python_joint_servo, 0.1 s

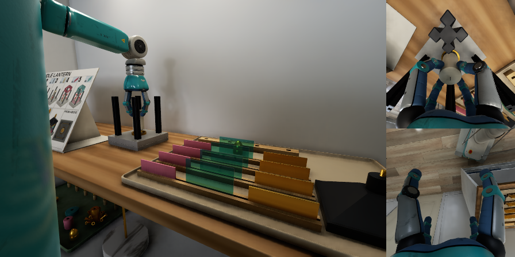R joints 107 78 -68 120 121 -99 10, 354 -246 1051, 0 0 -100, 50 86 0, 126, tips 0 -73 123, 72 0 123, 0 72 123, -72 0 123. L joints 69 106 -77 77 -71 82 6, 366 675 911, 0 1 -100, 94 34 0, 33, tips 0 24 123, 25 0 122, 0 -23 123, -22 0 123. Torso joints 342. Base. Head 51 12. Camera 136 73 986, 61 76 -21, 78 -63 0
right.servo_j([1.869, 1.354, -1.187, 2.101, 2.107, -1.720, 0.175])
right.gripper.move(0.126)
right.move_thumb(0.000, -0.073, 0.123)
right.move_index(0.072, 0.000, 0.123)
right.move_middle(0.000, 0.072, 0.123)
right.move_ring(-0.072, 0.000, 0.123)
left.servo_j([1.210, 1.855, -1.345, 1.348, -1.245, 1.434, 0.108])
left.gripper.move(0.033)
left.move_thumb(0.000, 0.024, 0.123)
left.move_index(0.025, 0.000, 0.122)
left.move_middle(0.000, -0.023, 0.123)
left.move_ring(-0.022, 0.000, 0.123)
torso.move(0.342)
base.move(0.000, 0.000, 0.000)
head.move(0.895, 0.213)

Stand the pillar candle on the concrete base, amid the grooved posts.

left.servo_j([1.202, 1.854, -1.349, 1.351, -1.242, 1.422, 0.108])
left.gripper.move(0.019)
left.move_thumb(0.000, 0.007, 0.115)
left.move_index(0.001, 0.000, 0.111)
left.move_middle(0.000, 0.001, 0.110)
left.move_ring(0.003, 0.000, 0.109)
